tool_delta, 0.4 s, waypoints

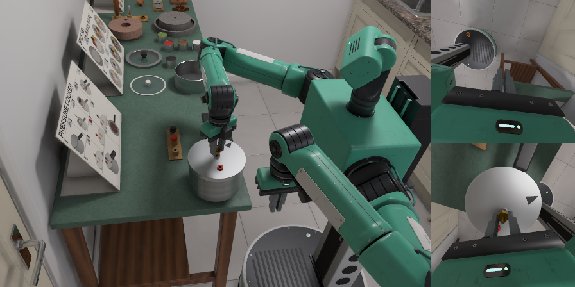R 56 855 906, 1 100 1, 76 -1 65, 22. L 190 732 582, 1 100 0, -98 1 -18, 5. Camera 1874, 4 68 74, 100 -6 0

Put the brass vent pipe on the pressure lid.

R500500510500500500496 L500500500500500500503
